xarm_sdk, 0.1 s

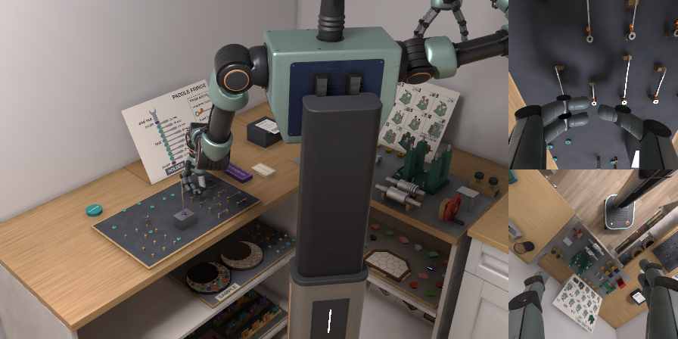R 285 -396 1471, 0 0 -100, 0 100 0, 126, tips 0 -75 146, 12 74 147, -12 74 147. L 454 362 869, -7 16 -98, -84 -55 -3, 10, tips 0 14 130, 12 -13 130, -12 -13 130. Base. Camera -1352 357 2066, 85 -10 -52, -12 -99 0
right.set_servo_cartesian([285.3, -395.7, 1471.3, -180.0, -0.1, -180.0])
right.set_gripper_position(850)
right.move_thumb(0.0, -74.9, 145.6)
right.move_index(11.5, 73.6, 146.7)
right.move_middle(-11.5, 73.6, 146.7)
left.set_servo_cartesian([453.7, 362.3, 868.6, -178.5, 9.9, -56.4])
left.set_gripper_position(69)
left.move_thumb(0.0, 14.2, 129.9)
left.move_index(11.5, -13.2, 130.5)
left.move_middle(-11.5, -12.9, 130.2)
base.move(0.0, 0.0, 0.0)

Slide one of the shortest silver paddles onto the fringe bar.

right.set_servo_cartesian([284.8, -395.3, 1471.5, -180.0, -0.1, -180.0])
left.set_servo_cartesian([457.0, 362.0, 855.6, -178.1, 10.1, -57.7])
left.move_thumb(0.0, 14.2, 130.0)
left.move_index(11.5, -13.6, 130.4)
left.move_middle(-11.5, -13.0, 130.0)
base.move(-0.1, 0.0, 0.0)
